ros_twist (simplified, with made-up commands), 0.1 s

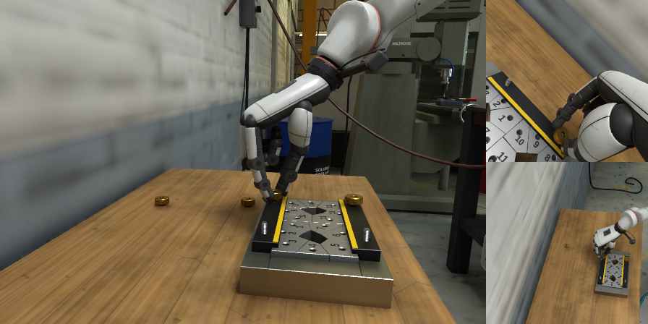R 569 11 75, 2 1 -100, 97 25 2, 0, tips 7 50 177, 38 78 178, 9 63 98, -14 59 88, -30 58 80. Base. Camera 520 618 243, 16 -97 -20, -99 -16 1

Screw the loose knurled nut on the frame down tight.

twist: {linear: {x: 0.000, y: 0.000, z: 0.000}, angular: {x: 0.00, y: 0.00, z: 0.00}}
gripper: {position: 0.000}
thumb: {thumb_x: 0.011, thumb_y: -0.006, thumb_z: -0.008}
index: {index_x: -0.008, index_y: 0.011, index_z: -0.006}
middle: {middle_x: 0.000, middle_y: 0.000, middle_z: 0.000}
ring: {ring_x: 0.000, ring_y: 0.000, ring_z: 0.000}
little: {little_x: 0.000, little_y: 0.000, little_z: 0.000}
cmd_vel: {linear: {x: 0.000, y: 0.000}, angular: {z: 0.00}}
